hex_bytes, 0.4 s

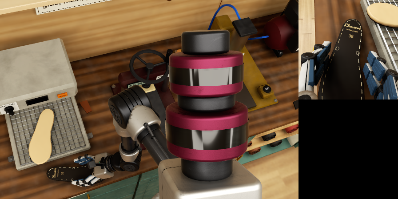R -115 1397 425, -74 68 -1, -1 0 100, 75. Camera 1430, 10 87 48, 99 -11 0

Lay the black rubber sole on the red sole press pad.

93F8016D780080080081D
